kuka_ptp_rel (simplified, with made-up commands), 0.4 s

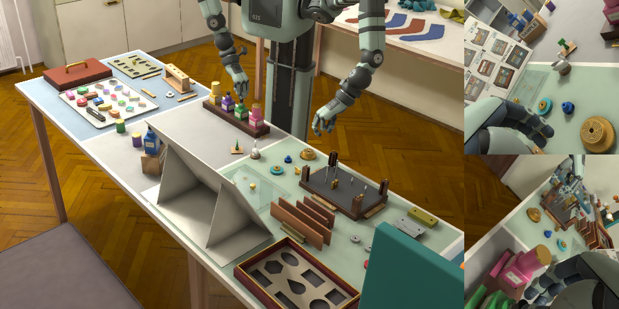R joints 128 -4 33 121 -3 17 -46, 373 60 119, -1 0 -100, 43 90 0, 2, tips 13 32 105, 20 47 105, 5 47 105, -8 34 56. L joints 141 42 -33 105 -33 -15 -77, 420 413 112, -1 0 -100, -81 59 1, 25, tips 13 -20 104, 20 -59 106, 5 -58 105, -8 -34 55. Torso joints 743. Base. Camera 1724 952 942, -68 -47 -56, -57 82 0

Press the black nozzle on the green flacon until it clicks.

R: PTP_REL {A1 -0.50, A2 -0.17, A3 -0.16, A4 -0.28, A5 -0.09, A6 0.21, A7 -0.19}
R: GRIP(0.0)
R: SET_thumb({thumb_x 0.1, thumb_y 9.3, thumb_z -2.8})
R: SET_index({index_x -1.6, index_y -4.4, index_z -0.7})
R: SET_middle({middle_x 0.0, middle_y -4.7, middle_z -1.7})
R: SET_ring({ring_x 0.0, ring_y 0.0, ring_z -1.4})
L: GRIP(25.0)
